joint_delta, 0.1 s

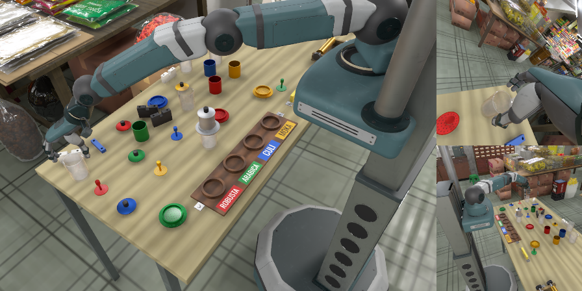R joints -45 85 32 25 0, 606 573 93, 1 1 -100, 70 71 1, 74, tips 15 2 125, 24 92 126, 6 91 125. Torso joints 771. Base. Camera -166 754 775, 49 -50 -71, -74 -67 -5

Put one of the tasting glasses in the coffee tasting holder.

R500544448507500493t500504500i500496500m500495500 B500500500
